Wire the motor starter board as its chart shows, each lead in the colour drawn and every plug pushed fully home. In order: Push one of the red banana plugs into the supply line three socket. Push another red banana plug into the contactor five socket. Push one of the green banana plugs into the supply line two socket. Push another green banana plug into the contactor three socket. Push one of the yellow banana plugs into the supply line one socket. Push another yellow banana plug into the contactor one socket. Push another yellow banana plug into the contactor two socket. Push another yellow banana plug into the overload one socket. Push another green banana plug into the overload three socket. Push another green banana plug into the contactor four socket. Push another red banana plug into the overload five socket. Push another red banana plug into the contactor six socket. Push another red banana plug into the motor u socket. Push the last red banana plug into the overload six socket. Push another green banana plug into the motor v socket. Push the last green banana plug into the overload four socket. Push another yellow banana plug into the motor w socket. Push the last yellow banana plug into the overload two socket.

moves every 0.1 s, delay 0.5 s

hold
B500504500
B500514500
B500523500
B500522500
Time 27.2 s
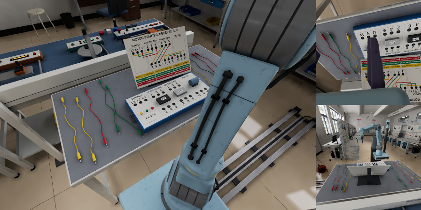C549 R588579365500600500415500448072e536514303 E468549

B500511500
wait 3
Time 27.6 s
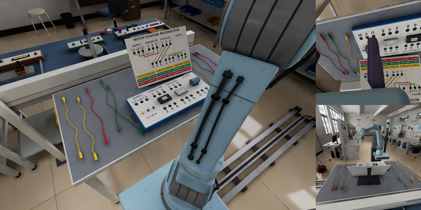C549 R587579365500600500415500448072e537514304 E468549

hold
R498500501500500500460
R485502504500500500460
R470504509500499500460
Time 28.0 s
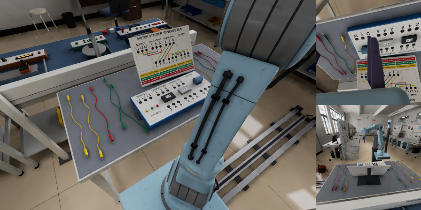C549 R588579365500600500415500448072e536514303 E468549

R456506513500497500462
R448508515501494501500
R444510517502492501500
R444511517502490502500
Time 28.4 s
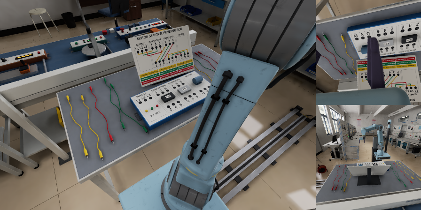C549 R587579366500600500415500448067e536514303 E468549

R444512517502488502500
R444512516503487502500
R443513516503486503500
R443515516503486504500
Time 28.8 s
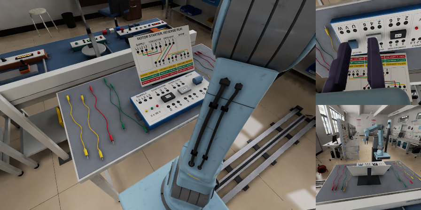C549 R567582372500600501418500442024e532513300 E468549

R444516517503486504500
R445516516503486504500
R446516516502487504500
R445517517502489504500
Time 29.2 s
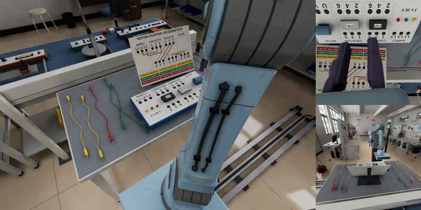C549 R542587379496600504430500429024e528513300 E468549

R445518517503491504500
R446518516503493504500
R445519517502496504500
R445520518502499504500
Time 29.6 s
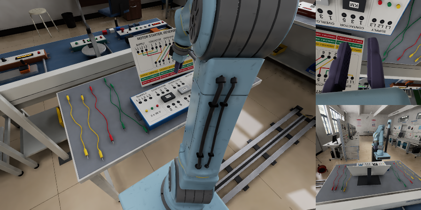C549 R518594386490599506447500415024e525514305 E468549

R445521517502502505500
R445521517502504505500
R445522518502507504500
R446523518503510504500
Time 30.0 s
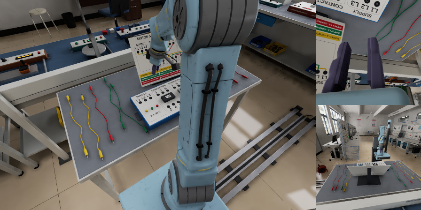C549 R494602393484598508458500409024e521517315 E468549

R447523518503512504500
R448524518503513504500
R446525518503515504500
R447525517503516503500
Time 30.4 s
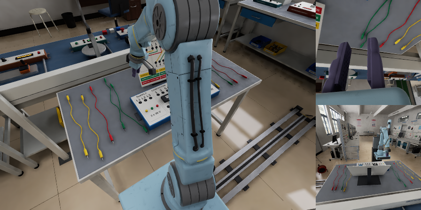C549 R470611400478597511455500411024e513522327 E468549

R447527518503516503500
R449528518503515503500
R451528517503515503500
R450529517503514502500
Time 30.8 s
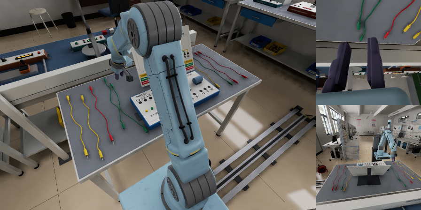C549 R447621407475595518440500420024e499530337 E468549

R449531517503512501500
R452532517503509501500
R457531515502506501500
R464529514501504501500
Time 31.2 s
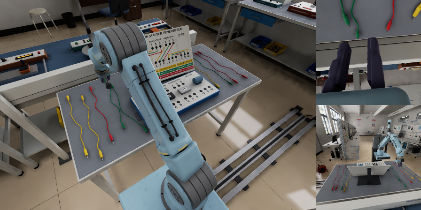C549 R427631414476593526425499434024e480543342 E468549

R473524511
R482517507501501500500
R491508504
R497503502
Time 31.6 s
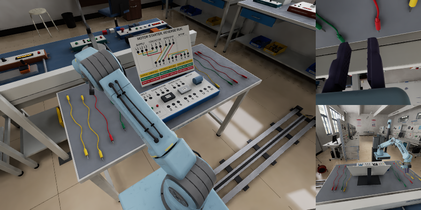C549 R403646421479592534415500448024e461562344 E468549

hold
hold
hold
hold
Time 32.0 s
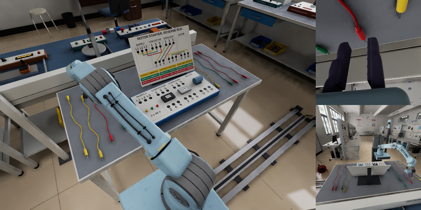C549 R392655425480591535413500450024e452580347 E468549

hold
R500499501
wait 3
R499505508505500503500
R497511517509500506500
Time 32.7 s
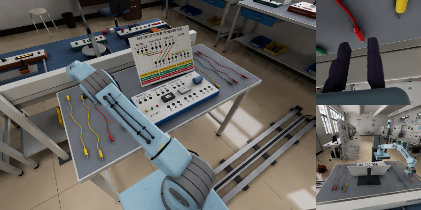C549 R392656425480591536413500451024e452582348 E468549

R497516518510500506500
R497518514510500505500
R497515508507500504500
R498512504
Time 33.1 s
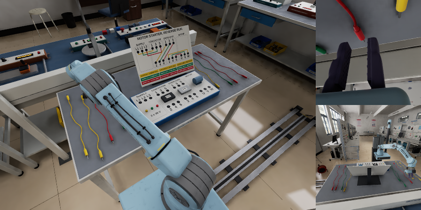C549 R392655425480591536413500450024e452582348 E468549

R500507502
hold
hold
R500500499500500500476
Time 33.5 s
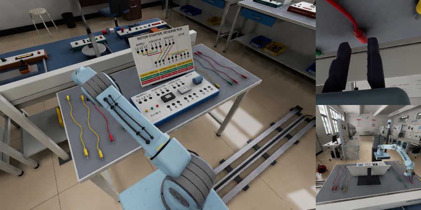C549 R390662432472583549413500450024e451586349 E468549

hold
hold
hold
hold
hold
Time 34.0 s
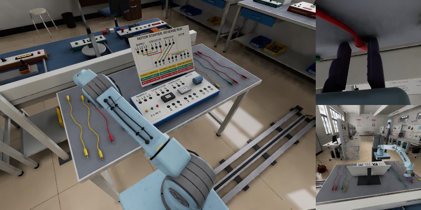C549 R390665433471582550413500450024e451588349 E468549

hold
hold
R502485497
R505470492499502499500
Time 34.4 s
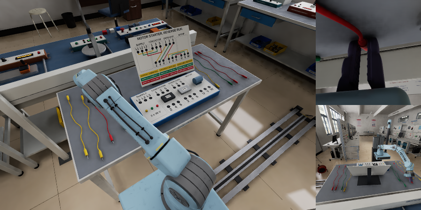C549 R390665433471582550413500450010e451588349 E468549

R511459482496507498500
R517460472493514496500
R521465467490520496500
R521474467487525496500
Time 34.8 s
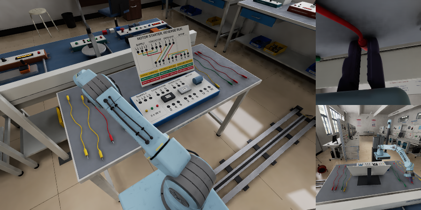C549 R390664433471582550413500450010e451588349 E468549

R521481469484528496500
R519485471484528497500
R518488472484528499500
R519490472484528501500
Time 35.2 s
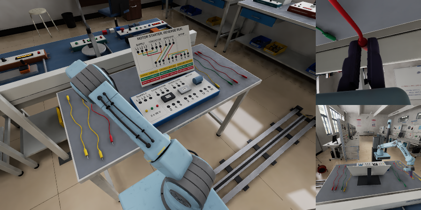C549 R396647424481586548407499463010e451573341 E468549

R520491471484529503500
R521492473485528504500
R523494473486528505500
R525494474486528507500
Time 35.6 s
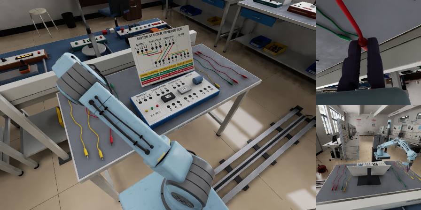C549 R404639411500595531400499503010e449565332 E468549

R527495477487528509500
R529496480488528510500
R531497483489528511500
R534497486490528512500
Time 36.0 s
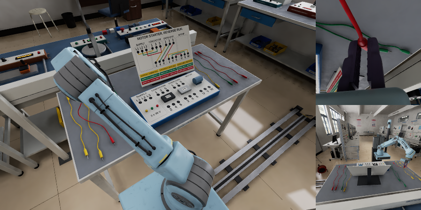C549 R413635399503600508410499544010e452558329 E468549

R535497492492528513500
R536498496494528514500
R537499501495528514500e527482501
R536499504497527514500
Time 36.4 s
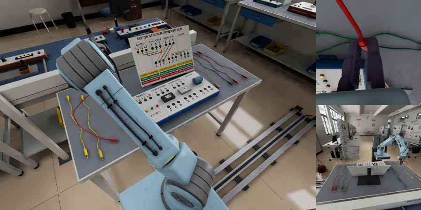C549 R425633389489599492436499577010e460547327 E468549

R536500507499528515500
R535500509500528515500
R534501512502528515500
R535502513503528514500
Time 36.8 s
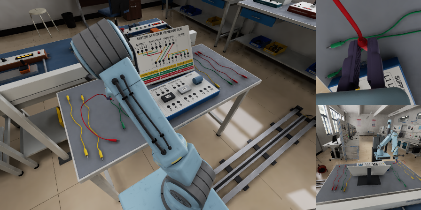C549 R440633386465593491474500597010e473537327 E468549

R535503514505528514500
R535504516506528514500
R539506519508527512500e502508514
R543509522508525510500e498513520
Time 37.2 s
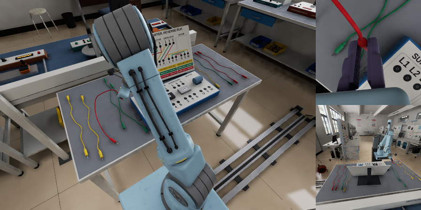C549 R454633388447585506511500599010e484531328 E468549

R542513523507519508500
R539516522505513505500
R529517518503507502500
R518514511
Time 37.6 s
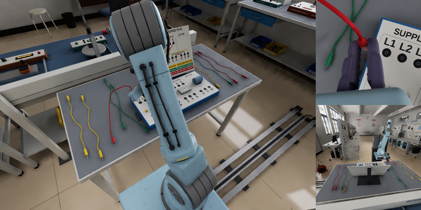C549 R471634395439569540555501583010e491530332 E468549

R509509505
hold
R499500500
hold
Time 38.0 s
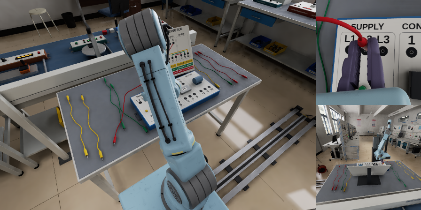C549 R489640404446558560575500567010e492537343 E468549

hold
hold
hold
hold
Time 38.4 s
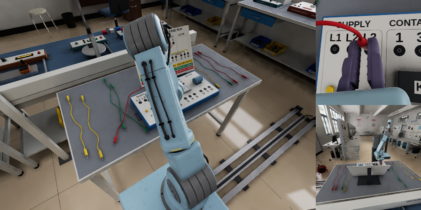C549 R492643407446558561575500566010e493541348 E468549

R500500499
hold
hold
hold
R500503500501500500500
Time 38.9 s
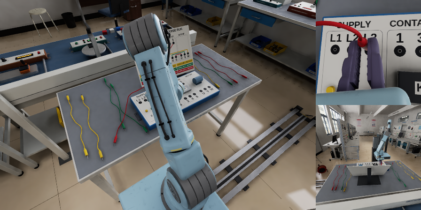C549 R492643407446558561575500566010e493541348 E468549

R500506499
R500507499501500500500
R500505500
R499505500
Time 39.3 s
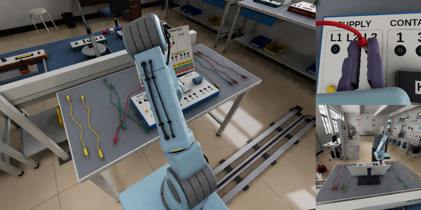C549 R492643406446558561575500566010e493541348 E468549

R500506500
R500508500
R500509500
R500511501
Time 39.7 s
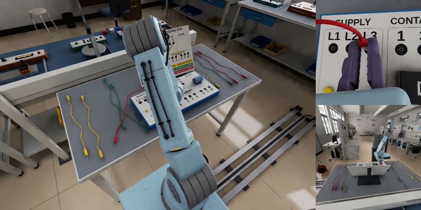C549 R492646406446557562575499566010e493543350 E468549

R500512501
R500511500
hold
R500504500
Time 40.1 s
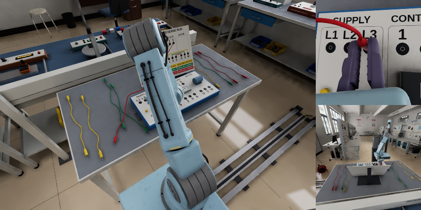C549 R492648406446557562575499566010e492545352 E468549

R500501500
R500502500
R500503500
R500504500
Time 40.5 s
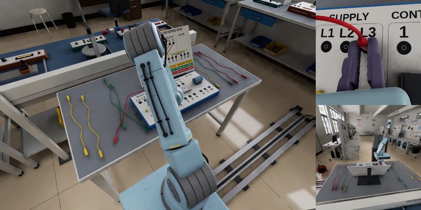C549 R492651406445556562575499566010e492548355 E468549

hold
hold
R500504500499500499510
R500504500499500499508
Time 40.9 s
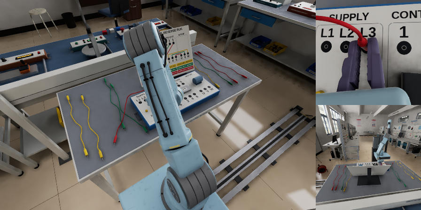C549 R492651406446557562575499566010e491548354 E468549

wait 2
R501499500
R502498499
R506493495
R510486487500500501500
